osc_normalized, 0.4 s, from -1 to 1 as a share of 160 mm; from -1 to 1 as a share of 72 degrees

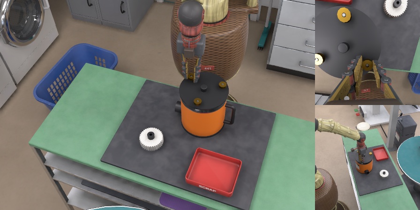R 490 -62 1082, 0 0 -100, -13 -99 0, 25. Base. Camera 1472 -16 2124, -62 -12 -78, -10 99 -7

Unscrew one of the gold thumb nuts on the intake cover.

[0.002, 0.002, 0.001, 0.001, 0.000, 0.709, 0.76, 0.000, 0.000, 0.000]
